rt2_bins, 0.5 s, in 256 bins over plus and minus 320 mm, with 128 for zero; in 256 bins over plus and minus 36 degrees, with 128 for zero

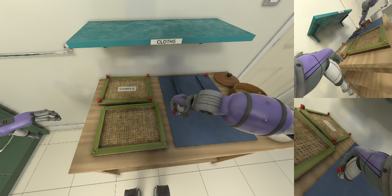R 431 -187 62, 0 0 -100, 97 26 0, 15, tips 15 31 124, 24 62 126, 6 60 126, -10 43 56. L 378 428 88, 23 -26 -94, -62 71 -34, 92, tips 15 7 125, 21 -100 126, 4 -100 125, -12 -101 122. Base. Head -5 50. Camera 153 -7 516, 64 -6 -77, -9 -100 0

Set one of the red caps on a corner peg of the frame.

0 134 162 134 128 128 161 254 128 128 128 128 128 128 128 128 128 128 128 128 128 128 128 128 128 128 10 128 128 128 128 128 128 128 128 128 128 128 128 128 128 128 128 128
